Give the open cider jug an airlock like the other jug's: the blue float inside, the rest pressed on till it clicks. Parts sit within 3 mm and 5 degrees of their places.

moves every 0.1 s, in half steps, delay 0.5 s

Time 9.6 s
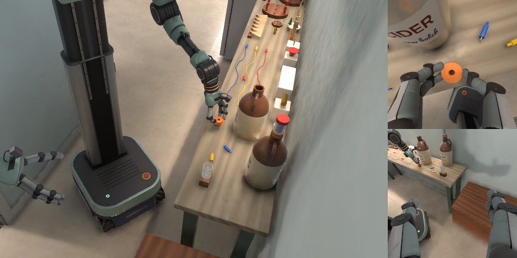C547 R422688376585549521526496404126t500425646i512574647m488574647e346641436 L544738495531593482441504419031t500525645i512476647m488477646e480659567

L533402517500492503500
L540406515505492507500
L544406511506492511500
L548412504508494515500
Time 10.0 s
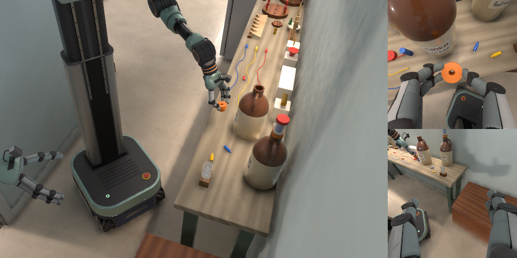C547 R422688376585548521526496404126t500425646i512574647m488574647e346641436 L546717498541588478445505416031t500525645i512476647m488477646e479656577

L552418499508494518500
L549438497506496517500
L545456493505498513500
L532476492503498508500
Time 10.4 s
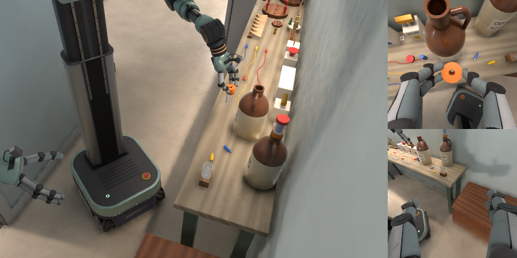C547 R422688376585549521526496404126t500425646i512574647m488574647e346641436 L552699501540590482450505414031t500525645i512476647m488477646e492652583

L522492493502498504500
L511500497
hold
L499498501
